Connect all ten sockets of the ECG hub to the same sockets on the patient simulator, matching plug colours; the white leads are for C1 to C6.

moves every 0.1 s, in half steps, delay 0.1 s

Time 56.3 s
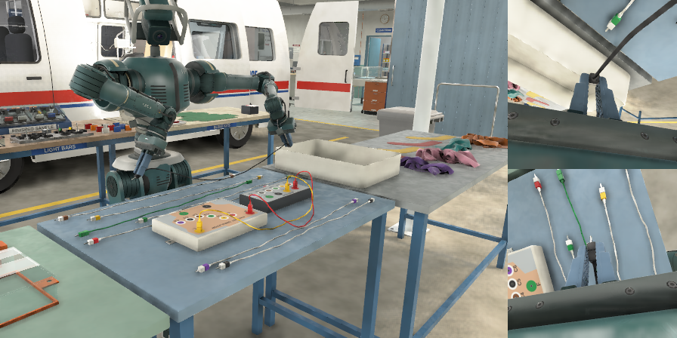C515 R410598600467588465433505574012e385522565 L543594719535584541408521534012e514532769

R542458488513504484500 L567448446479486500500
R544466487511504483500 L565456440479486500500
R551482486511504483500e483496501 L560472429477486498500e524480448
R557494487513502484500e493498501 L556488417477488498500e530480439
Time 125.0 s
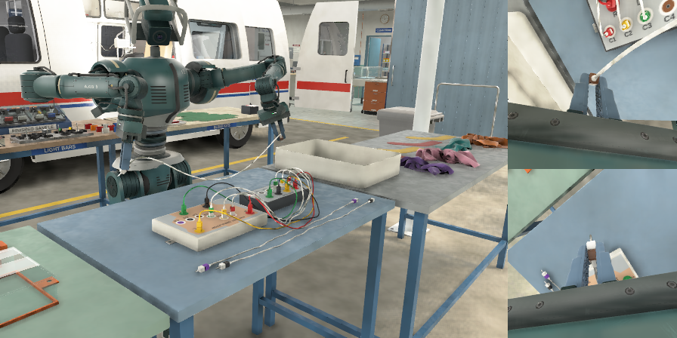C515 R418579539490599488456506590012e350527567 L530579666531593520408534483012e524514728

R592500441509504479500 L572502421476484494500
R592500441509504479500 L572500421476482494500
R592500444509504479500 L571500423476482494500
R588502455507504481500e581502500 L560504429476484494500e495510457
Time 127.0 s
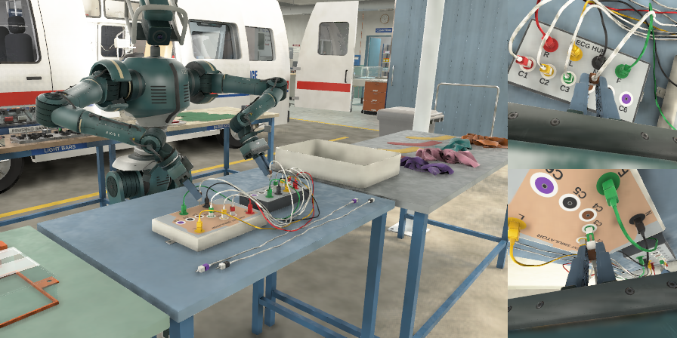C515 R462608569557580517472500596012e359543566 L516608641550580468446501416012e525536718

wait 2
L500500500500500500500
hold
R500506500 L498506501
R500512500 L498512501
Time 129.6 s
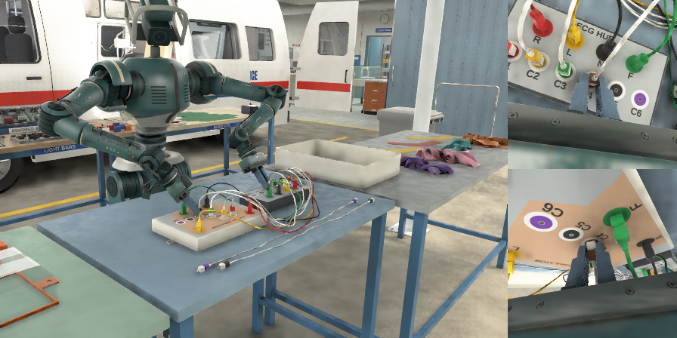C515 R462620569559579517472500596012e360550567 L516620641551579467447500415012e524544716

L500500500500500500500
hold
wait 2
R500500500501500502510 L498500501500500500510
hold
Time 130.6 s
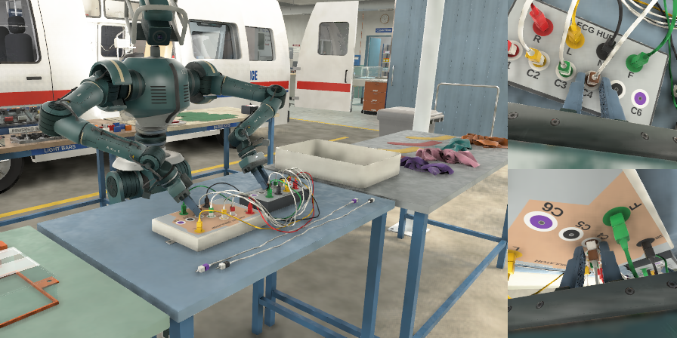C515 R462620569558580517472500596022e360550567 L516620641551579467447500415022e524544717

R482474494498500501500 L485474510501500502500
R474462491497498503500 L480462517504502499500
R474454488495496504500 L484456518509506498500
R481456487491494508500 L497456518514514498500
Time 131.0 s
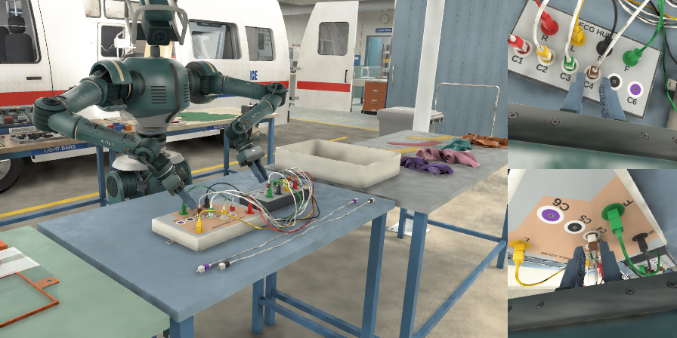C515 R457613568557581516471501596022e356547567 L512613644551580468445502416022e525542718

R490462485485490510500 L511462517520520496500e505454512
R497468484482488513500 L524468516525522495500
R500470484482486515500 L530468514526524494500
R503468485480486517500 L530470514529526494500
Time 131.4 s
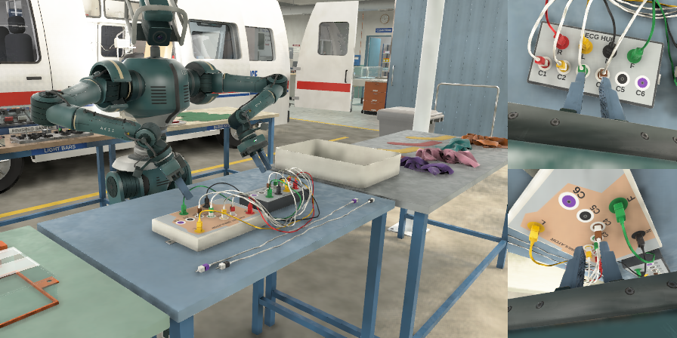C515 R455605565549587511463509593022e355543567 L516605648549583473434516427022e526533721

R503468485480488517500 L530470514529526494500
R503470485482488515500 L530468514528526493500
R503470482480486514500 L530470514528526493500
R506472482479486515500 L534472513529526494500
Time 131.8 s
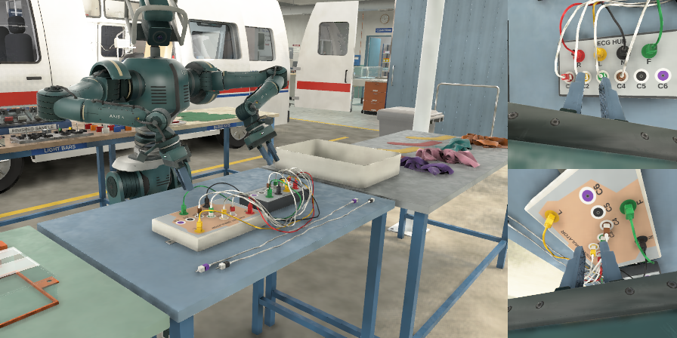C515 R456598561537593502453517586022e361539565 L522598651549585481422533447022e526525724

R509476479480486517500 L540476511527526495500
R514484473482486515500 L548482504527524495500
R517488470482488515500e544482497 L554488502529524494500
R519492466480488514500 L558490498528526493500e497480490
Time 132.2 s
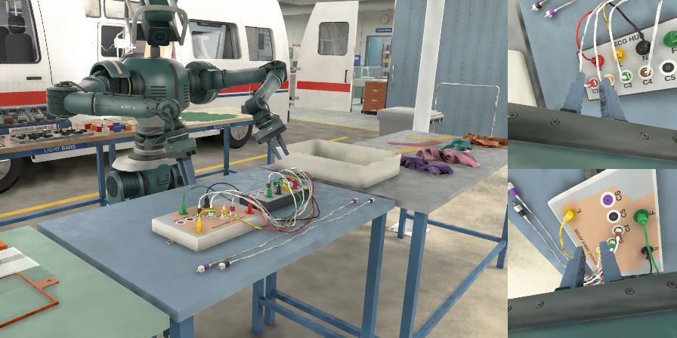C515 R458593556526596491441523578022e368536564 L532593652550586489416545471022e525519725

R523492465480486514513 L560490497528526493514
R523492465479486515500 L560490497528526493500
R522492464479488515500 L558492498527526495500
R522492464482488515500 L560492497527526495500
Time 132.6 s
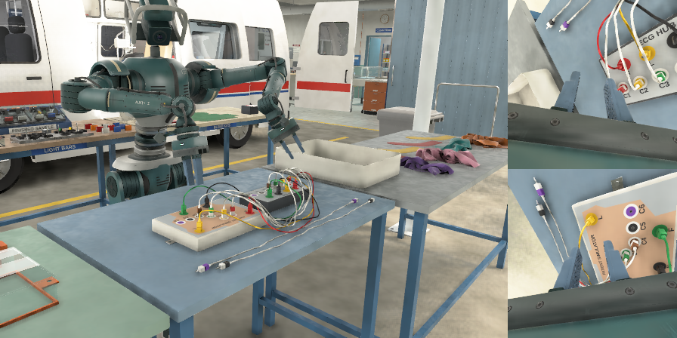C515 R463591548517596479431527567035e378533564 L545591652553585497415553499036e524516723

R523492465482486515500 L560490497528528493500
R523492465480486514500 L560490497528528493500
R523490465480486514500 L560490497526526494500
R523490465479488515500 L560490497527526495500e500510484
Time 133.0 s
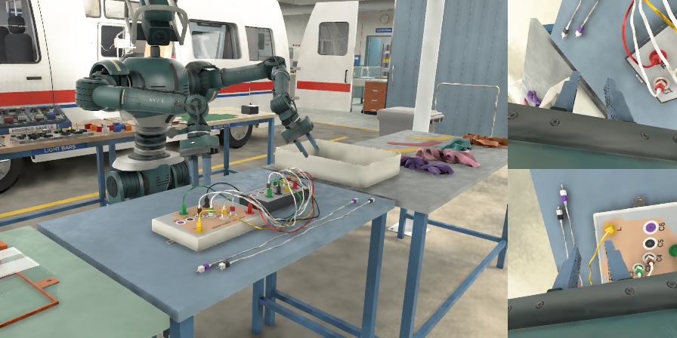C515 R468590540508594466422527556035e388531565 L558589651557582503421554527036e524515719

R523490465479488515500 L561490498529526494500e500512484
R525490464480486514500 L561492498528526493500
R523490465480486514500 L560490497528526493500
R523490465480486514500 L559490495528526493500e499514480
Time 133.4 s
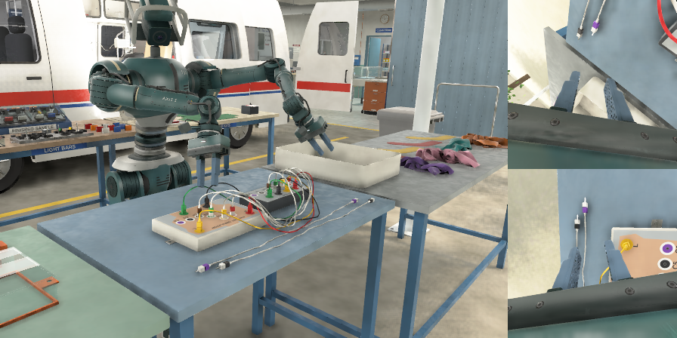C515 R473588532502588453413525544035e398530568 L572587650562578508431549553036e524517715

R523490465479486515500 L557490494526526494500e500520482
R524492467479488515500 L556492495527526495500e499518480
R522494471480488514500 L552492493528526493500e496512477
R521496475482486515500 L545496491528526493500e494506474
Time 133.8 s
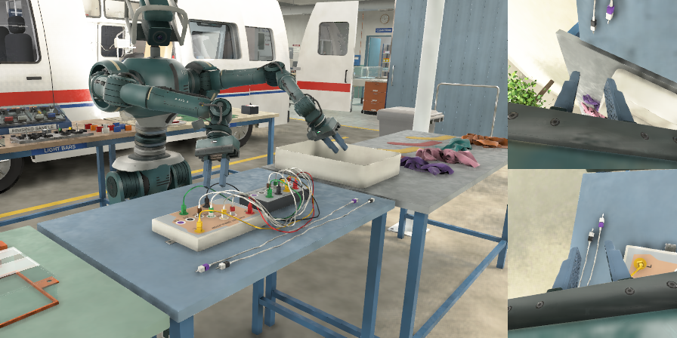C515 R478586525497580440407520531035e406529572 L585585649567573511446539575036e523520710

R519498476482486515500 L539498488526528494500e497512474
R519498476480488514500 L537496488526526494500e497520481
R520498478480488514500 L537498488529526494500e495522481
R520498478479486515500 L537498488529526494500
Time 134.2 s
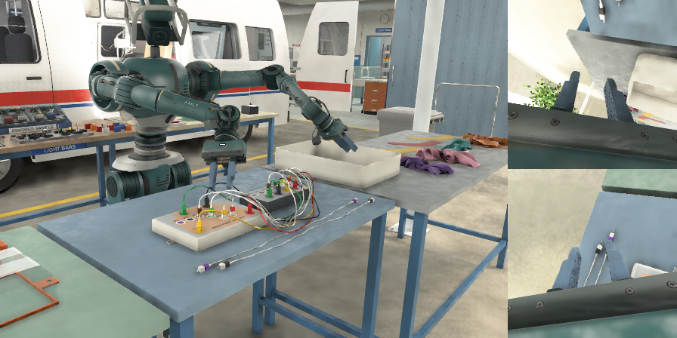C515 R482585519495570429403512519035e413530575 L593585646573567511464524590036e522523705

R519498479479486515500 L537498488526526494500
R519498479482488513500 L535498489525524495500
R517498483485490513500 L531498490522522495500
R513498487489492509500 L522498492516516494500
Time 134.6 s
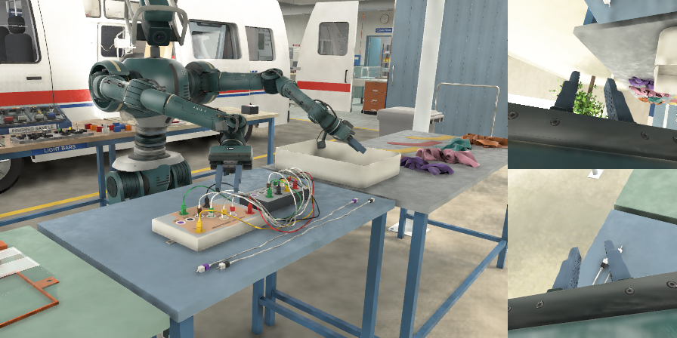C515 R487585515495559419400503508035e419533579 L601584644578562509483506598036e521527700

R509498492493494504500 L512500495510510497500
R502498496
hold
R500500500500500500500
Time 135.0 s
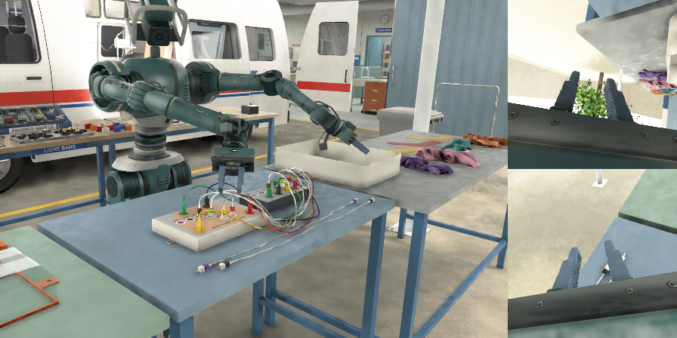C515 R488585513496555416400501505035e421534581 L604584643580560508490500599036e520528698

hold
R500502500 L502502499
R500510500e503504503 L502510499e498516501
R500524500e503518503 L500522500e500526503
R500534500e500534500 L498536501e500536503
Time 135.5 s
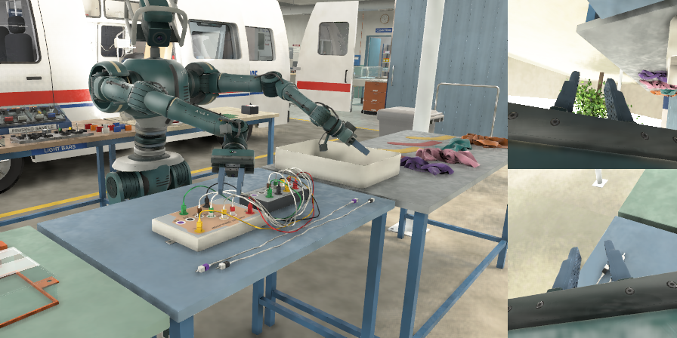C515 R488587513496554416400500505035e422535581 L604586643580560508490500599036e520530698

R500546500e500546500 L500544500e500544500
R500554500e503552500 L500554500e502550499
R501552502e503548503 L500552500e497548497
R500544500e503542500 L500544500e499544498
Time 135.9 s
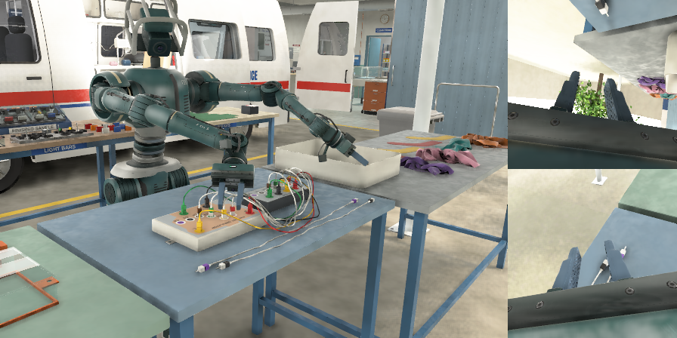C515 R488597513496555416400500505035e422544581 L604597643579560508490500599036e520539698

R500542500e500544500 L500542500e500544500
R500540500e500544500 L500542500e498544501
R499544498e500544500 L500544500e500544500
R499538498e500538500 L500538500e499538498
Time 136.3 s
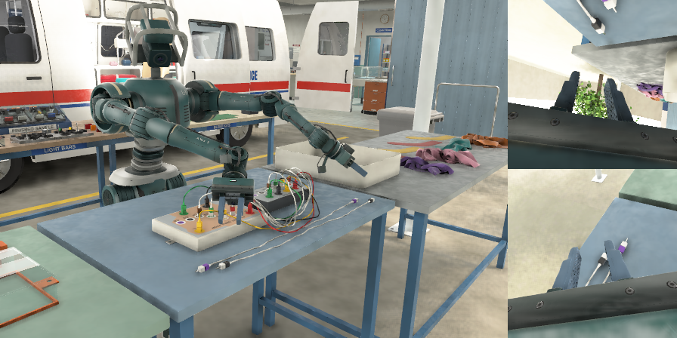C515 R488607513496555416400500505035e422554582 L604606643580560508490500599036e520549698

R500530500e500530500 L500530500e500530500
R500530500e500530500 L500530500e500530500
R501532502e500534500 L500532500e500532500
R500534500e503534500 L500534500e498536501
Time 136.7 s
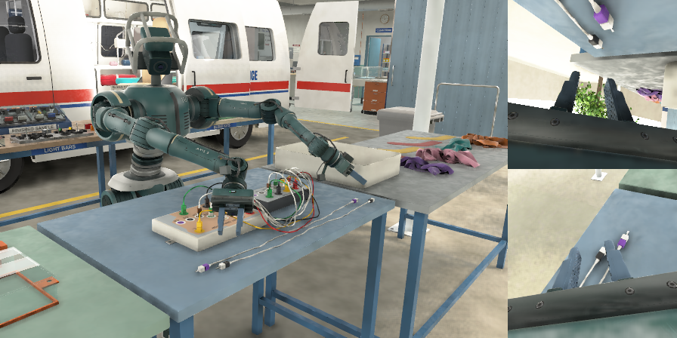C515 R488614513496555416400501505035e422561582 L604614643580560508490500599036e520557698

R500536500e500536500 L500534500e500536500
R500530500e499536498 L500530500e500536500
R500520500e499526498 L500520500e500524503
hold
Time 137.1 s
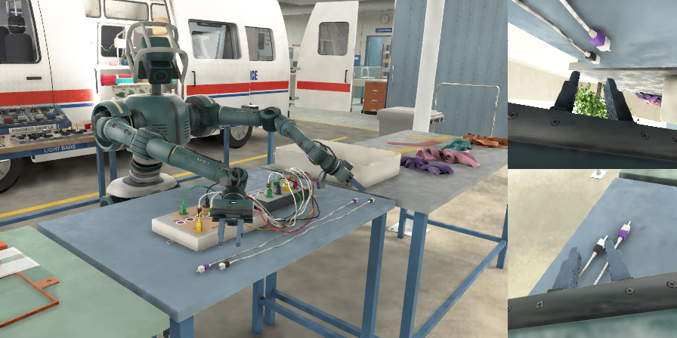C515 R488621513496555416400500505035e422569581 L604621643580560508490500599036e520564698

hold
L500500500
hold
hold
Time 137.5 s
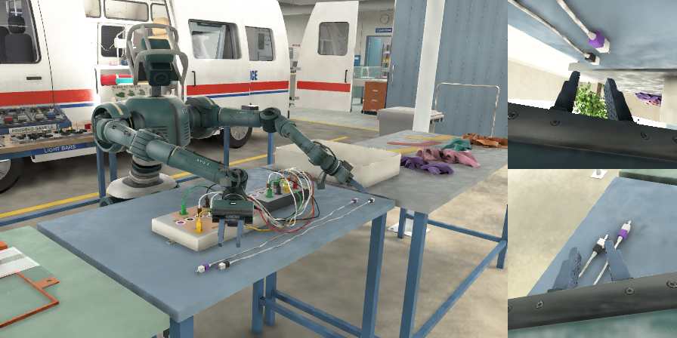C515 R488622513496555416400501505035e422571581 L604621643580560508490500599036e520565698

R498508494500502500500 L508508501500500497500
R495516488 L518516500501502494500
R493524482501504502500 L527526498502502493500
R492528478500506503500 L531530500502502493500
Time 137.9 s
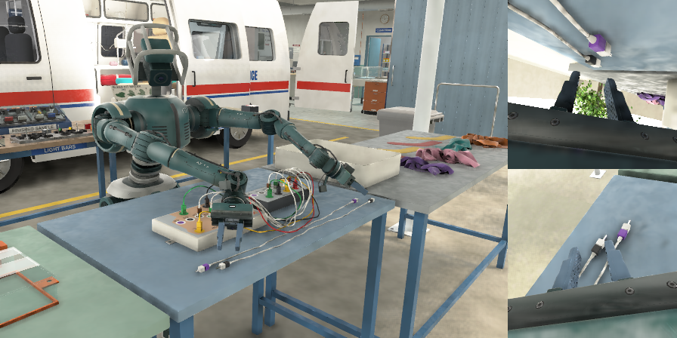C515 R487624512495555416400500506035e422572582 L607623643581558508490500600036e520568697

R494532477500504500500 L530534501502502493500
R497532481 L524532501
R498526486 L516524500
R499518490 L508518501
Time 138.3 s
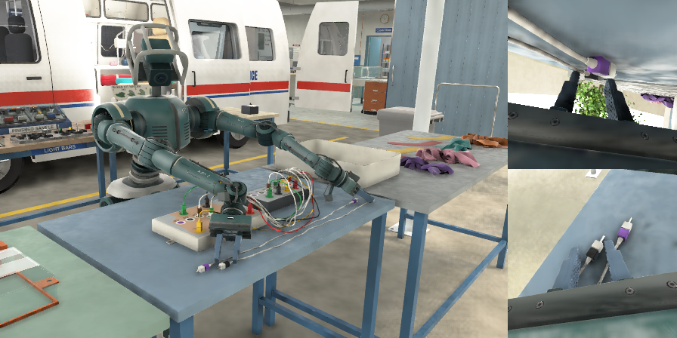C515 R486631507493555417400500508035e426579586 L613630643583555508491500600036e516578690

R499510496 L504510502
hold
hold
hold
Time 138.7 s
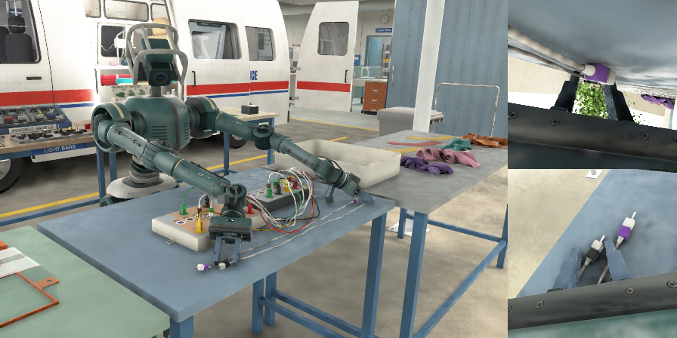C515 R486631506493554416400500508035e428581589 L613631643584554507491500600035e513581687

R500508497500502500494 L501506502500500500495
hold
L501506502
hold
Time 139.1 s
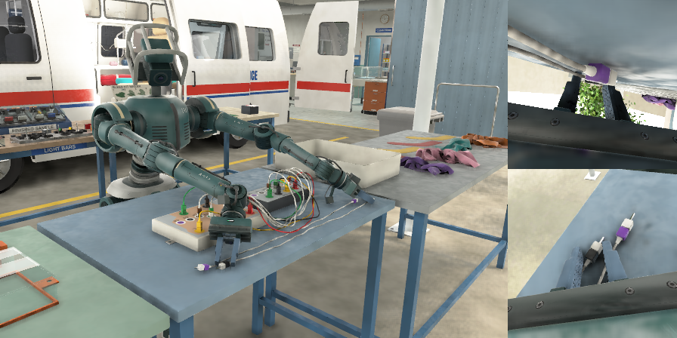C515 R486631506491554416400499510029e429582590 L613631643584554506492501600031e514581688

hold
R503508500502498499495 L501506502501500502494
L500506503
R503508503502500499495 L500506503501498502495
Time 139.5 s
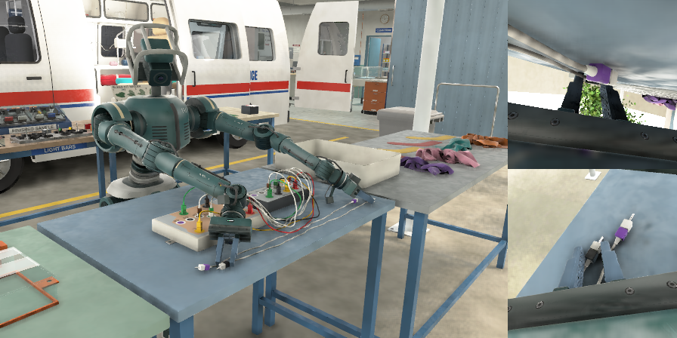C515 R486631506492554416400499509024e429582589 L613631643584554506492501600025e514581687

L498506501
R505508503502500499495 L497506500501500502494
R505508506
L497506503
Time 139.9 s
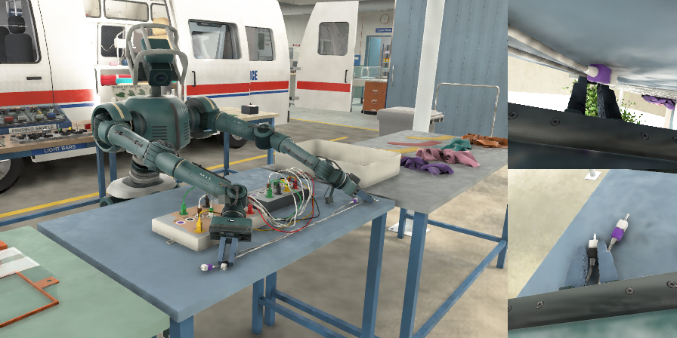C515 R486631506492554416400499509015e429582590 L613631643584554507492501600015e514581688

R503508503
L498506501
hold
hold
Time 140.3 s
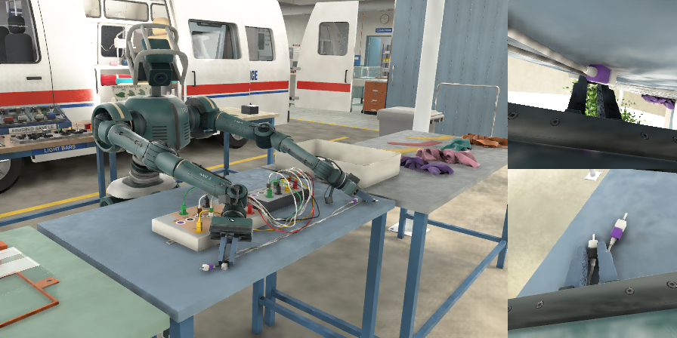C515 R486631507492553416400500509015e429582590 L613631643584554507492501600015e514580688

hold
hold
R502502499500500500500 L502502499500500500500
hold
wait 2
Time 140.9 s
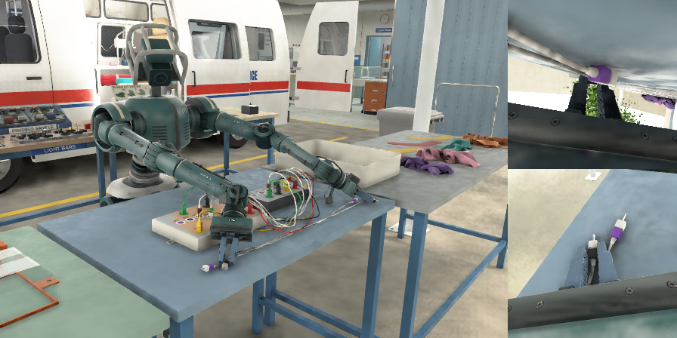C515 R486631507492553416400499509015e429582590 L613631642584554507492501600014e514580688

hold
R500504500 L501502502
R500504500500500500492 L503504503500500500493
R500506500500500500493 L501504502500500500493
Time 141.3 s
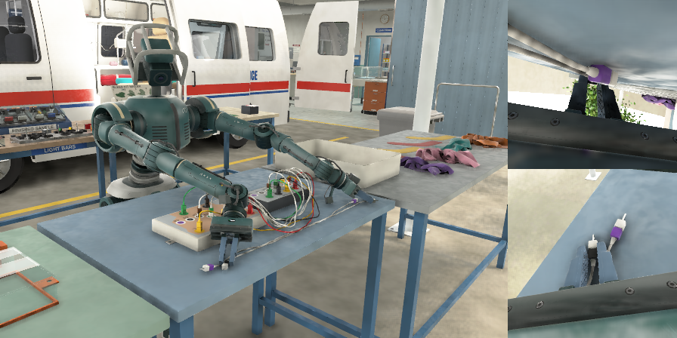C515 R486631507492553416400500509015e429582590 L613631642584554507492501600014e514580688

R500506500500500500492 L501504502501500502494
R499504498501500502494 L503504503501500502494
R499504498501500502494 L503504503500500500494
R500504500500500500494
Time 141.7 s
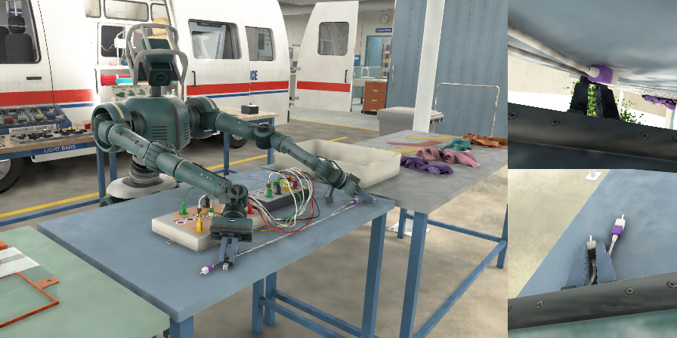C515 R486631507492553416400499509012e429582590 L613631642584554506492501600012e514581688

hold
hold
hold
hold
R498492501504502499500 L497490500497494503500
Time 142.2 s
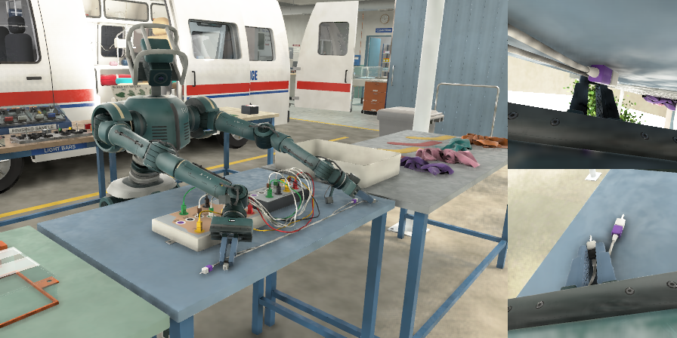C515 R486631507492553416400500509012e429582590 L613631642584554506492501600012e514580688

R497474503507504496500 L493474498493490504500
R495448504511508491500 L485448492484484503500
R496432511514512486500 L477432488477478504500
R496432514516514484500 L470432483475476505500
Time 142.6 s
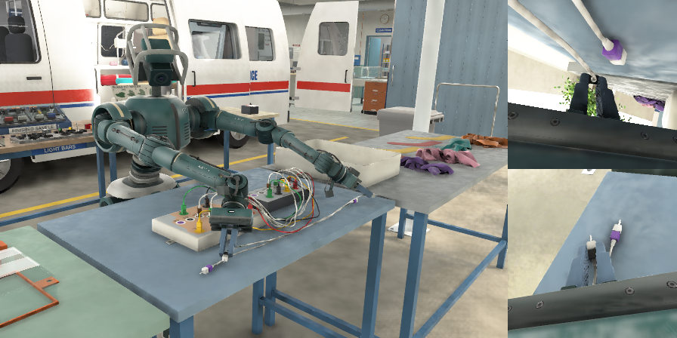C515 R486624508491559420401504514012e427577586 L611623641582557509482510598012e516576689

R494440515517516483500 L469442484474474506500
R494450515517516483500 L466450484472474507500
R496456517518514485500 L463456484472474507500
R496458517518514485500 L463458484474474506500
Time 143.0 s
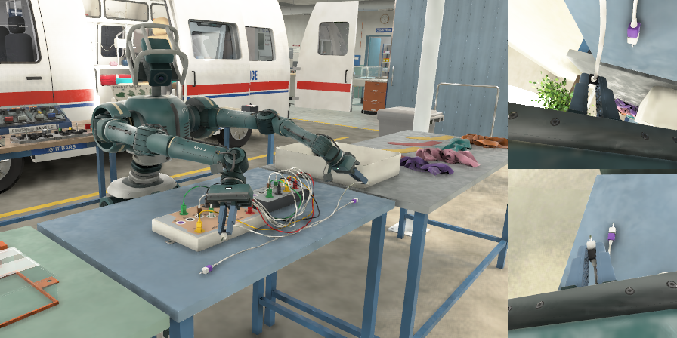C515 R485611511490570429405514527012e423567583 L603611638577563513463527589012e517566690

R494458518517514483500 L463458481474474506500
R494458518517514483500 L463458481473474505500
R494458518518516485500 L463458484473474505500e495468497
R494458518518516485500 L464458485472474507500e494468492
